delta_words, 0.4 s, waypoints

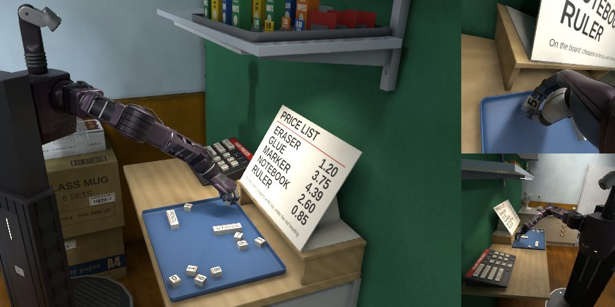R 0 710 1217, 8 98 19, 91 0 -41, 17, tips 13 24 104, 20 54 105, 5 54 105, -8 35 48, -18 34 43. Base. Camera 758, 0 40 92, 100 -1 0

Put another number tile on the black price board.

R left 33 up 60 away 60 tipaway 5 cw 12 tipleft 1 close 15t501514496i499492498m500493498r499501499l500501499 B500500500
